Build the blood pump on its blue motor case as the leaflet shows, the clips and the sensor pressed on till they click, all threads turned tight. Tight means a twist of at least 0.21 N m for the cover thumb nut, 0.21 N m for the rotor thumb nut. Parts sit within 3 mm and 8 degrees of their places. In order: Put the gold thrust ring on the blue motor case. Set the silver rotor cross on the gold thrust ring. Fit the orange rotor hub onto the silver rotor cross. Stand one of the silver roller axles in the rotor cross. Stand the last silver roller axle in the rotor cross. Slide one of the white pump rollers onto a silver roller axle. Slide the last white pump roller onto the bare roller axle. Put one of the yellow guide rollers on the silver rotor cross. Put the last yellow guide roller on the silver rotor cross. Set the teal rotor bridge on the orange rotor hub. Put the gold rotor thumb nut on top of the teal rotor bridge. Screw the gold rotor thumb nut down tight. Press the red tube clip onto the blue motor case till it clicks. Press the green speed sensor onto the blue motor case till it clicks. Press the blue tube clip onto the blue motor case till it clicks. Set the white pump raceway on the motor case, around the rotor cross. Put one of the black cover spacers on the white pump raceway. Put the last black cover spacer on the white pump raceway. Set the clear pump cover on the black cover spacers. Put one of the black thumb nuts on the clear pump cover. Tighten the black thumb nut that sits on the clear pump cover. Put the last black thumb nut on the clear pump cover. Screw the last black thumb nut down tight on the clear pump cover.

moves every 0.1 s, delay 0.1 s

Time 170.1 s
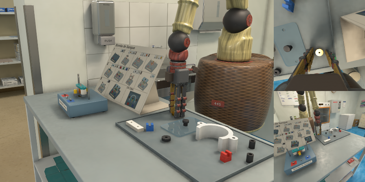C516 R538588498499600500461500592046e572424527

hold
hold
hold
hold
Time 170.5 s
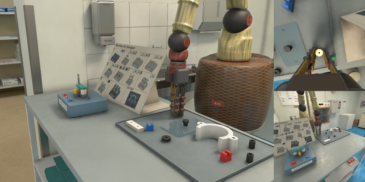C516 R538588498499600500461500592028e572424527

hold
hold
R500492501
R500484501
R500469500
